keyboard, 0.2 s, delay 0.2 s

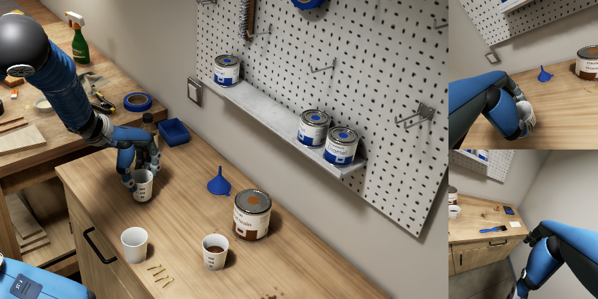R -231 793 471, 0 100 0, 99 0 -13, 154, tips 26 -17 196, 37 167 199, 7 168 200, -22 168 194. L -203 1004 1167, 14 99 -9, -53 0 -85, 60, tips 27 -32 198, 37 -119 200, 7 -118 199, -22 -114 194. Camera 1096, 3 60 80, 100 -5 0

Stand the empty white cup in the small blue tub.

L> d13 r34 w30 q5 x15
